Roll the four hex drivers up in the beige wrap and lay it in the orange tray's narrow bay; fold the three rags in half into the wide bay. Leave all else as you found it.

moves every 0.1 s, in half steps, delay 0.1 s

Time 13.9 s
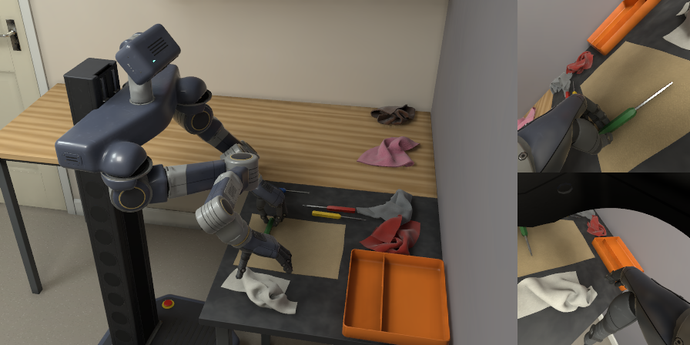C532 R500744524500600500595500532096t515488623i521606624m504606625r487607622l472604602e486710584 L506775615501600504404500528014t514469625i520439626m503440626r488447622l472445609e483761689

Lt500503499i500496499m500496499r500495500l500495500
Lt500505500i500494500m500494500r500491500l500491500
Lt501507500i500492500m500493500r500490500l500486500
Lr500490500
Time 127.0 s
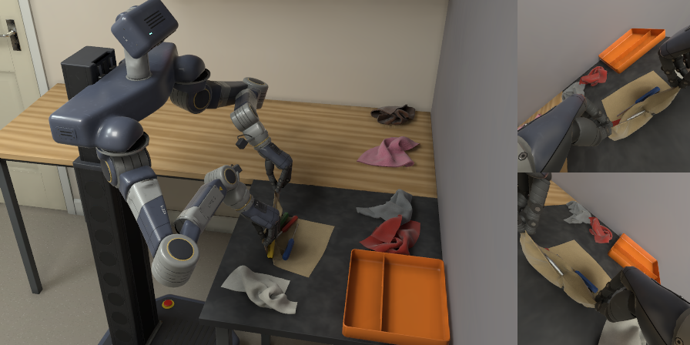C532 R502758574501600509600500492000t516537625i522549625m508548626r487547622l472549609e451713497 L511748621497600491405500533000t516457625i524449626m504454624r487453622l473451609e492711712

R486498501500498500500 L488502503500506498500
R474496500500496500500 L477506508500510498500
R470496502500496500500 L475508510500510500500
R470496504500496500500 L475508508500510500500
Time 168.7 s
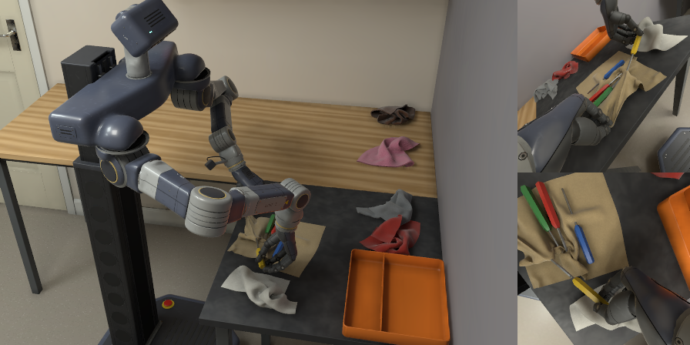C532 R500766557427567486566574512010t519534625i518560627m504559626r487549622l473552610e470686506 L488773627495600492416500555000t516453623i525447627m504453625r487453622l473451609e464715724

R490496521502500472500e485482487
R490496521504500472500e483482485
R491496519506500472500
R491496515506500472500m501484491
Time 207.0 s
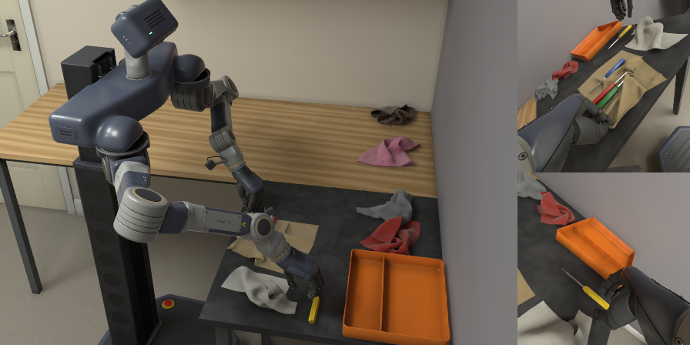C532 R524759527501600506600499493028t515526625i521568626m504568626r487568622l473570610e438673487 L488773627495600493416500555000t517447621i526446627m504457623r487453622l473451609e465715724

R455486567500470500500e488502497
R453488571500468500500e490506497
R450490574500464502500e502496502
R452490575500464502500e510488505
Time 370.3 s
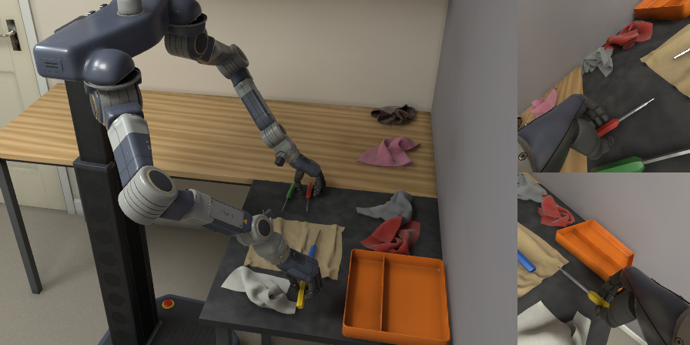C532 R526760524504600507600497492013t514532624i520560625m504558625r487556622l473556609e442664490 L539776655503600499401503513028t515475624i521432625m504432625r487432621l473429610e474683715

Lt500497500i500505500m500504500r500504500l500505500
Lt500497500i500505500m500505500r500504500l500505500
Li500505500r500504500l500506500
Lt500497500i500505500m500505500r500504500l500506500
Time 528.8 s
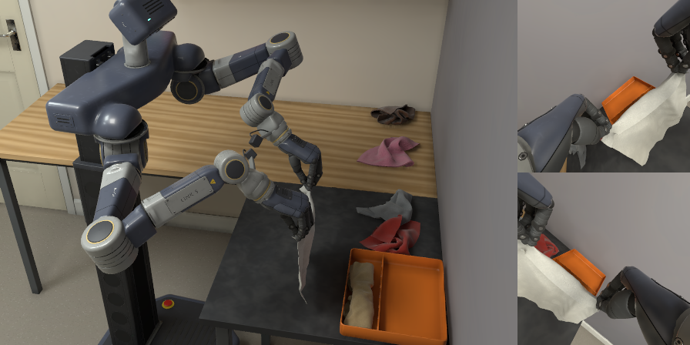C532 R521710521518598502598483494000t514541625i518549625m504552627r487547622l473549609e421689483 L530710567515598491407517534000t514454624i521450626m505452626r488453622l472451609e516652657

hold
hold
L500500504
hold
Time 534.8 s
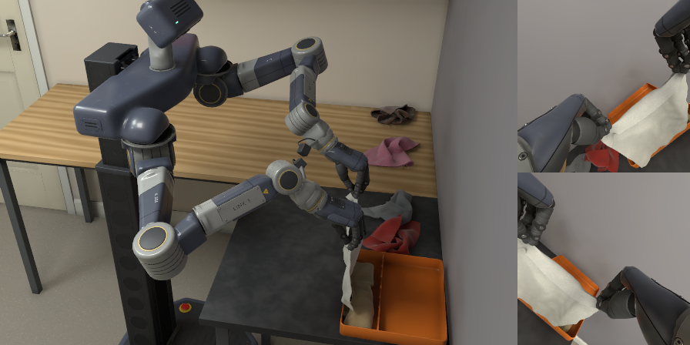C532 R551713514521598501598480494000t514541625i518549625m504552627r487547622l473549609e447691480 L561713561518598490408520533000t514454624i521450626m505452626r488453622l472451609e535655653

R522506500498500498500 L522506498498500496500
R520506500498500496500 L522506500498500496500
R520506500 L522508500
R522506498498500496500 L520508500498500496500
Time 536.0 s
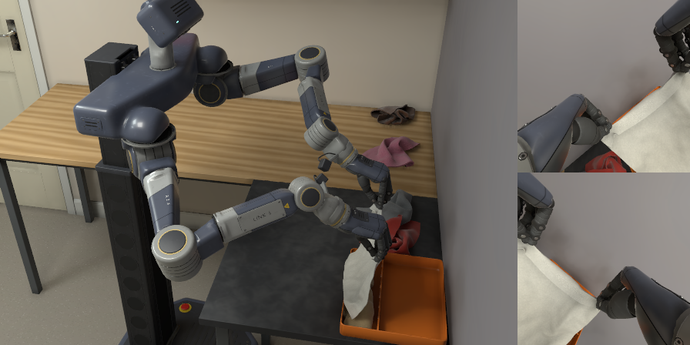C532 R565719512528596500596472494000t514541625i518549625m504552627r487547622l473549609e455695483 L575720558525596489410528533000t514454624i521450626m505452626r488453622l472451609e536661651

R516512497500500496500 L516512499498500496500
R516512499500500496500 L516512499498500496500
R518512499498500496500 L518512499
R518512497498500496500 L518512499500500496500
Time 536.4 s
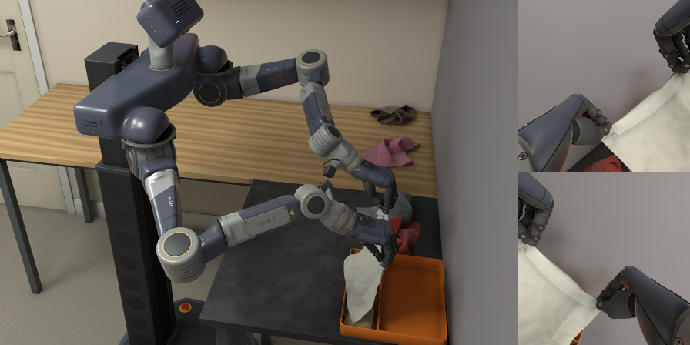C532 R570723511531595499595469494000t514541625i518549625m504552627r487547622l473549609e457697484 L580723557528595488411531533000t514454624i521450626m505452626r488453622l472451609e537664650

R518510497 L518510497
R516510499498500496500 L516510497498500496500
R516510499 L516510497
R518510497500500496500 L518510497498500496500
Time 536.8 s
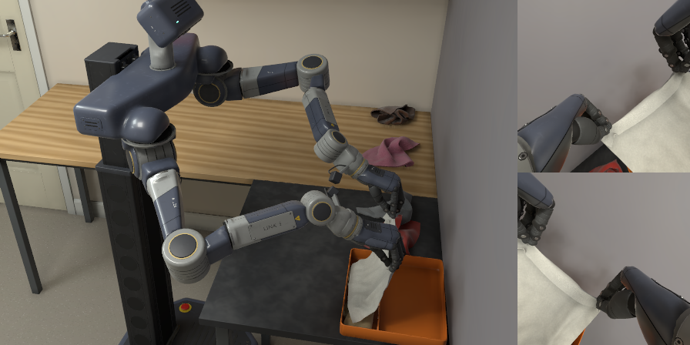C532 R575726510533594498594467495000t514541625i518550625m504552627r487547622l473549609e459699485 L584726556531594488412533533000t514454624i521450626m505452626r488453622l472451609e537667648

R518510497500500496500e514500505 L518510497498500496500
R518510497498500496500 L518510499498500496500e501510490
R520508498498500496500 L518510499498500496500e501508490
R518510497498502496500 L520510498498500496500e501512488
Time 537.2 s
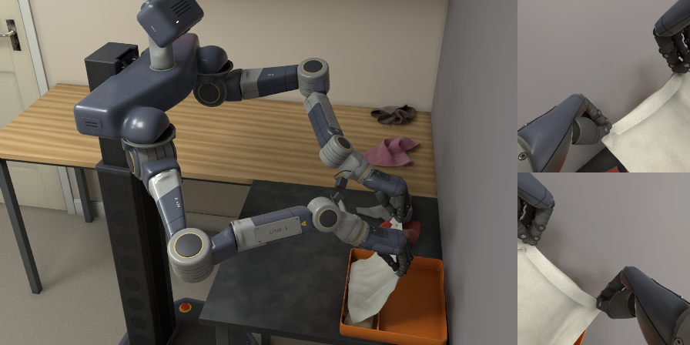C532 R579728508535594498593465495000t514541625i518550625m504552627r487547622l473549609e462700487 L589728555533593487413536533000t514454624i521450626m505452626r488453622l472451609e537669647

R518512499498500494500 L520512498498500496500e499512488
R520514500498500494500 L518514497498500494500e499514490
R518514497498500496500 L518512497
R518512497498500496500 L518512499500500496500
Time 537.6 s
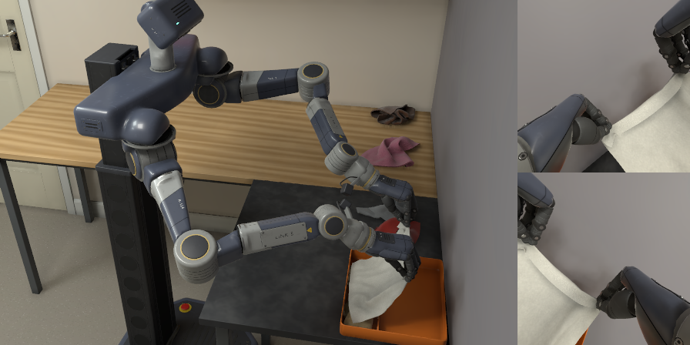C532 R584732508539592497592461495000t514541625i518549625m504552627r487547622l473549609e464702488 L594731554536592486414539533000t514454624i521450626m505452626r488453622l472451609e537672645

R516514497498500496500 L518516499498500496500
R518512499500500494500 L518516497498500496500
R518514499 L516516499498500496500
R516516497498500496500 L516514497498500496500
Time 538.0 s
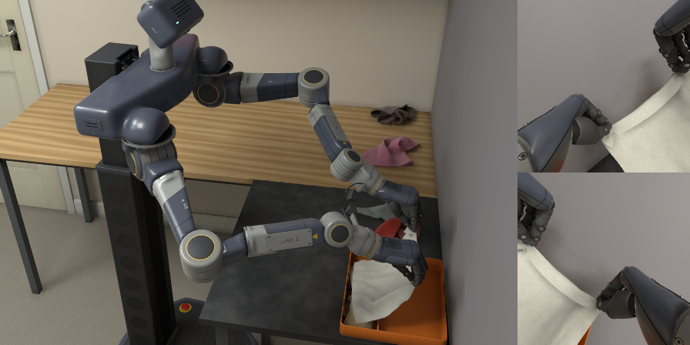C532 R589735507541591497591458495000t514541625i518549625m504552627r487547622l473549609e467704490 L598735553539591486415541532000t514454624i521450626m505452626r488453622l472451609e537675643

R516516497 L518516499498500496500
R516516497498500496500 L516516499498500496500
R516516499498500496500 L516516499500500496500
R516516499498500496500 L516516497500500496500
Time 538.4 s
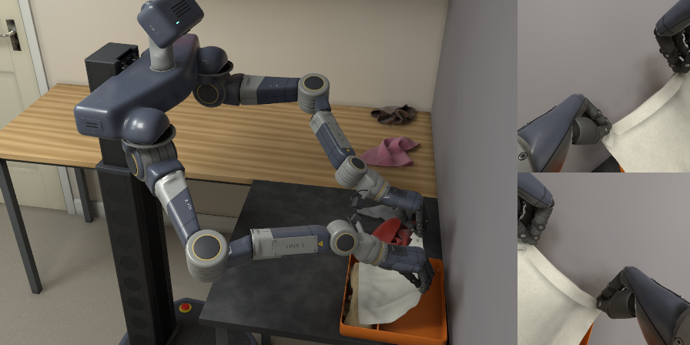C532 R593739506544590496590456496000t514541625i518550625m504552627r487547622l473549609e469706493 L603739552541590485416544532000t514454624i521450626m505452626r488453622l472451609e537679641

R516518497500502496500 L516518497498500496500
R516518499500502496500 L516518499498500496500
R516518499498500496500 L516518497498500496500e493514481
R514518499498500496500 L514520497498500496500
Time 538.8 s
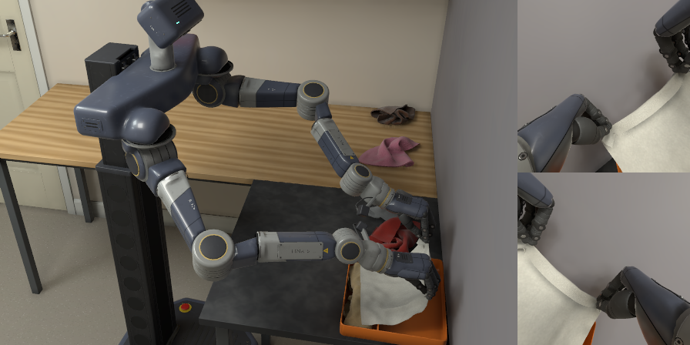C532 R597743505546589496588454495000t514541625i518550625m504552627r487547622l473549609e472707495 L607743551544589485417546532000t514454624i521450626m505452626r488453622l472451609e536683638

R514520499498500496500 L514518499498500496500
R514522499 L514522499498500496500
R514520499500500496500 L514520499
R512518499 L512520501500500498500
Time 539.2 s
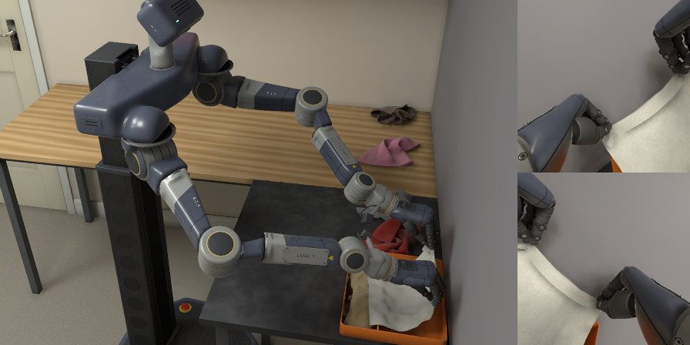C532 R601748504548588495587452496000t514541625i518550625m504552627r487547622l473549609e475708498 L611748550546587484419549532000t514454624i521450626m505452626r488453622l472451609e535687635

R506510500498500498500 L506510500
R500500502 L500502502
hold
hold
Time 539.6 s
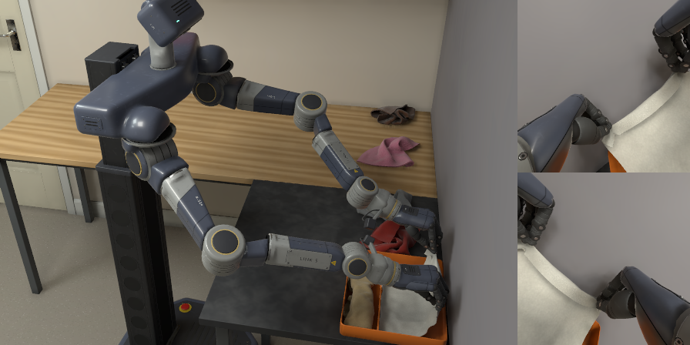C532 R603750503550587495587450496000t514541625i518550625m504552627r487547622l473549609e477708500 L612751550547587484419549532000t514454624i521450626m505452626r488453622l472451609e534689633

hold
hold
R498498506
R496498506 L498496502
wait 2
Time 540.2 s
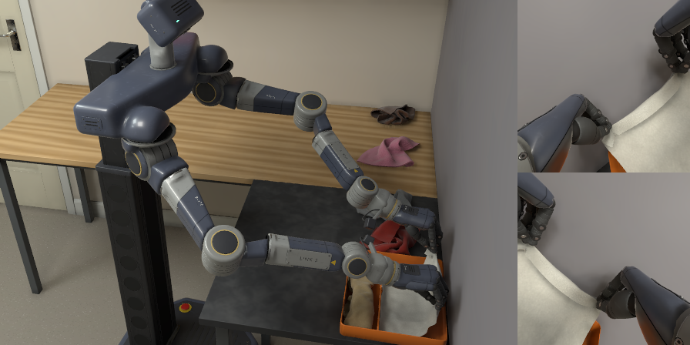C532 R603750504550587495587450496000t514541625i518550625m504552627r487547622l473549609e477708500 L612750550547587484419549532000t514454624i521450626m505452626r488453622l472451609e534689633

hold
hold
R492504503502500504500 L494506504500500504500
R488510505503500510500 L488512503501500508500
R486512505501500510500 L486514503501500510500
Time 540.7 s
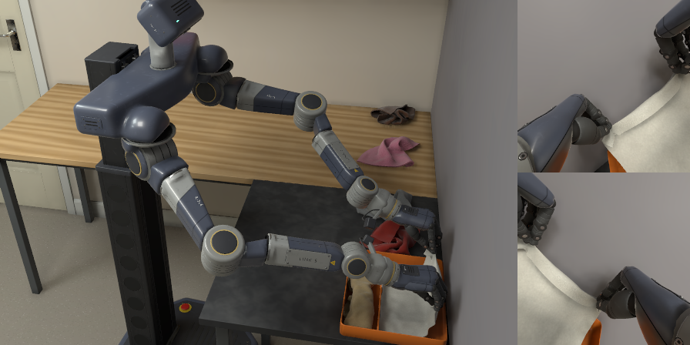C532 R602752504547588496588452496000t514541625i518550625m504552627r487547622l473549609e477708500 L612751550545588485418547532000t514454624i521450626m505452626r488453622l472451609e534689633

R484514505501500510500 L486514501501500510500
R484514503501500510500 L486512503503500510500
R484510503503500510500 L484510503503500510500
R484510503503500512500 L484510503501500510500
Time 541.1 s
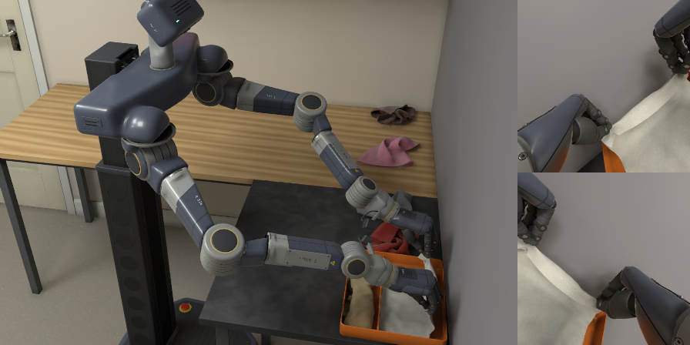C532 R599755504540591497591460495000t514541625i518550625m504552627r487547622l473549609e477707499 L609755550538592486414540533000t514454624i521450626m505452626r488453622l472451609e534690633

R484508505501500512500 L484510505501500510500
R484508505501500510500e504490496 L484510505503500512500
R482508505503500510500 L484508505503500512500e500494494
R482506505503500512500 L482506505503500510500
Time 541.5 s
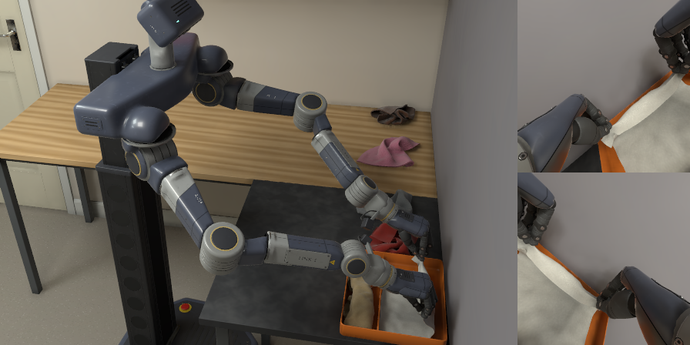C532 R595758504532595499594468494000t514541625i518550625m504552627r487547622l473549609e477705498 L605758551530595488411532533000t514454624i521450626m505452626r488453622l472451609e534690633

R481506507501500512500 L482506505503500510500
R481506507501500510500 L483508507501500512500
R482508505503500510500 L483508507501500512500
R484508505503500512500 L482508505503500510500
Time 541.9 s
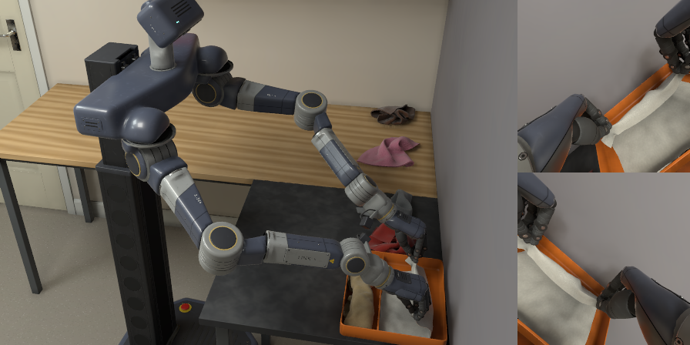C532 R591760505524597501597476494000t514541625i518549625m504552627r487547622l473549609e476704497 L601760552521597489409524534000t514454624i521450626m505452626r488453622l472451609e535689634

R484508505501500512500 L482508503503500510500
R484508505501500510500 L482510503501500510500
R482508505501500510500 L482510505501500510500
R484508505503500510500 L483508507503500512500
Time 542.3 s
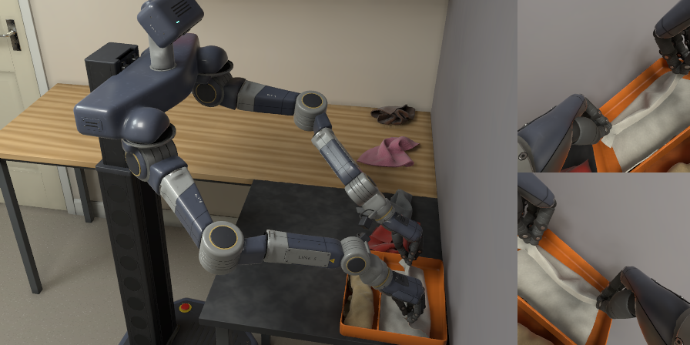C532 R588762506517599502598483494000t514541625i518549625m504552627r487547622l473549609e476703497 L598762552515598491407517534000t514454624i521450626m505452626r488453622l472451609e535689634

R484508505503500510500 L483508507503500510500
R486510505501500510500 L484510505501500508500
R486510505501500508500 L486512505501500508500
R488512505501500508500 L488512505501500508500
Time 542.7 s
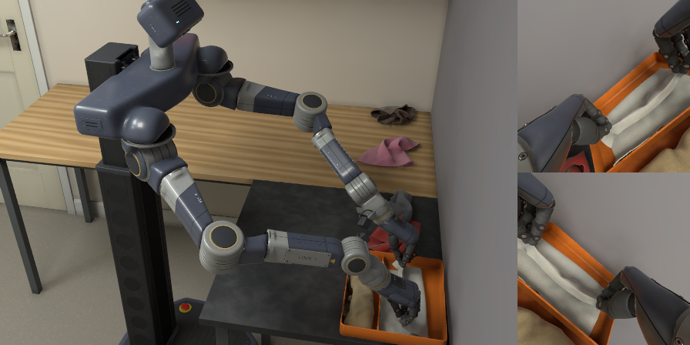C532 R584765506508600504599492493000t514541625i518549625m504552627r487547622l473549609e477703497 L594765553506600493406508534000t514454624i521450626m505452626r488453622l472451609e534690634

R488512505502500506500 L490512503502500506500
R490514505502500506500 L492512503502500506500
R492514503 L492512503
R496506504500500502500 L494508504500500502500
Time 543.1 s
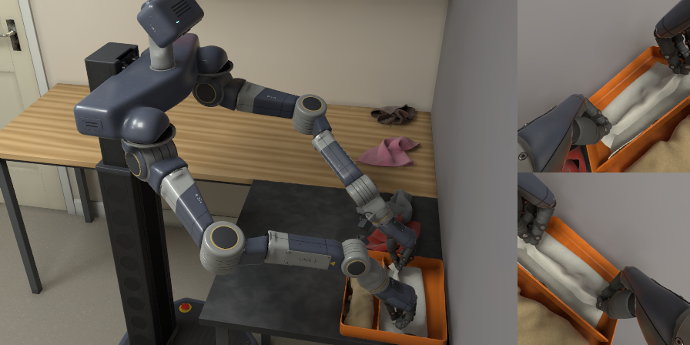C532 R582768507504600505600497493000t514541625i518549625m504552627r487547622l473549609e477704497 L592767553502600494406503534000t514454624i521450626m505452626r488453622l472451609e534692633

R496500502 L496502504
hold
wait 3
R498498500
hold
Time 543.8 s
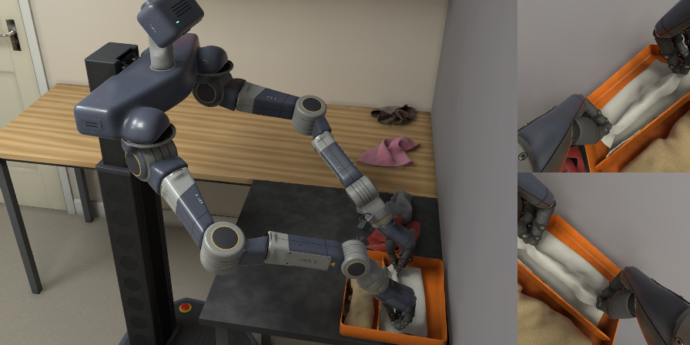C532 R582769507503600505600498493000t514541625i518549625m504552627r487547622l473549609e477704498 L592769553501600494406503534000t514454624i521450626m505452626r488453622l472451609e534693634

hold
hold
R506488500498500496500 L504490502498500498500
R512480499498500494500e510488503 L512482501498500494500e500488494
R514476501499500492500 L516478501499500492500
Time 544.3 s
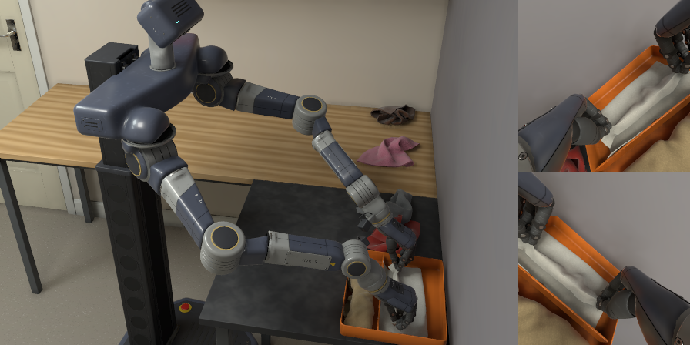C532 R582768506504600505600497493000t514541625i518549625m504552627r487547622l473549609e477704498 L592768553501600494406503534000t514454624i521450626m505452626r488453622l472451609e534693634

R514476501499500492500 L514476501499500492500
R514476499499500492500 L514476501499500492500
R514476499497500492500 L514476501497500490500
R514476501497500490500 L514476501497500490500
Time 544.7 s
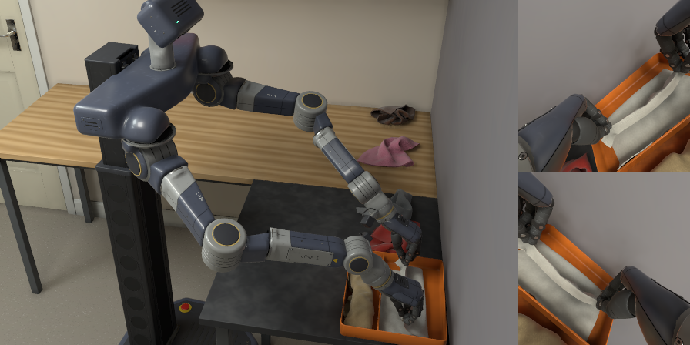C532 R587763506510599504599490493000t514541625i518549625m504552627r487547622l473549609e478702497 L597763553508599493407510534000t514454624i521450626m505452626r488453622l472451609e534690633

R514476501497500490500 L514476503499500492500
R514474499499500490500 L512476501499500490500
R514474501499500490500 L514474501497500490500
R514474501497500490500 L514474501497500490500
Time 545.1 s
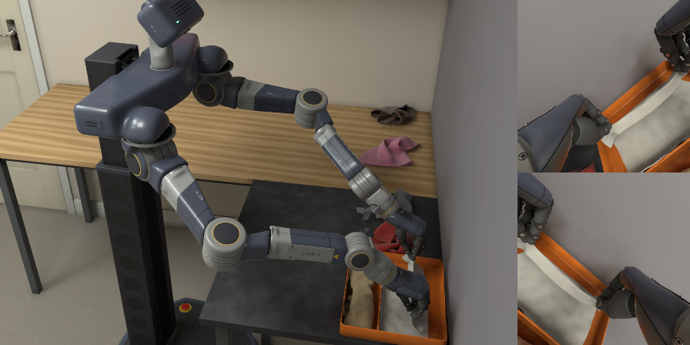C532 R591758505518598502598482493000t514541625i518549625m504552627r487547622l473549609e478701497 L601758552516598491408518534000t514454624i521450626m505452626r488453622l472451609e535688634

R514472501497500488500 L512474501497500490500
R512472503497500488500 L512474499497500488500
R512474501497500488500 L514472501497500488500e503488492
R514474501499500488500e506492500 L514472501497500488500
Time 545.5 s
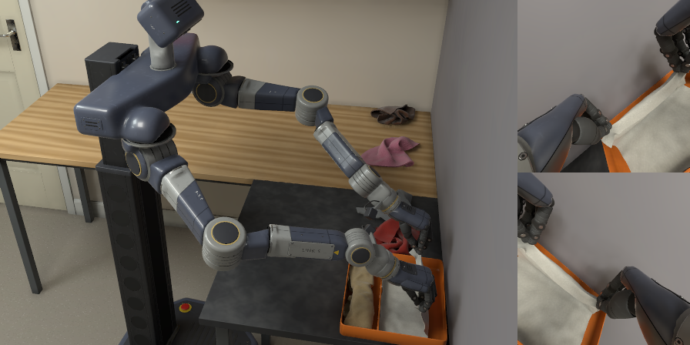C532 R594752505526597500596474494000t514541625i518549625m504552627r487547622l473549609e478701497 L604752552524597489410526534000t514454624i521450626m505452626r488453622l472451609e535686635

R512474499499500490500 L514474501497500488500
R512472499497500488500 L512474501499500488500
R512474501497500488500 L512474501497500488500
R512476503497500488500 L512476501497500488500
